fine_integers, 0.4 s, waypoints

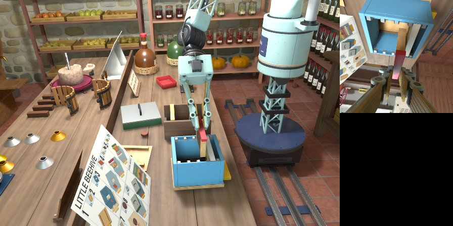R 623 888 219, -3 77 -63, -100 -4 0, 16. Base. Camera 717 1647 706, 1 -86 -50, -100 1 -4
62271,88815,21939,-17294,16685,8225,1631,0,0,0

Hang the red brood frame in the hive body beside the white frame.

62201,88849,16733,-17255,16669,8243,887,0,0,-1
